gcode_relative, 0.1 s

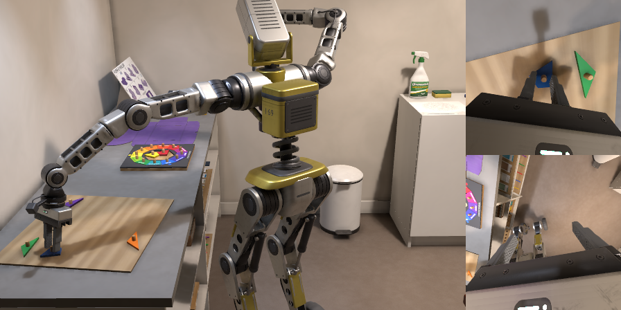R 394 -249 355, 0 0 -100, 0 -100 0, 110. L 10 819 32, -7 19 -98, 94 35 0, 28. Base. Camera -1405 1116 794, 78 -51 -35, -56 -83 -3

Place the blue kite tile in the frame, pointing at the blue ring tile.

T2 G91 G1 X-0.4 Y-0.3 Z-1.5 A0.0 B0.0 C0.0 S0.0
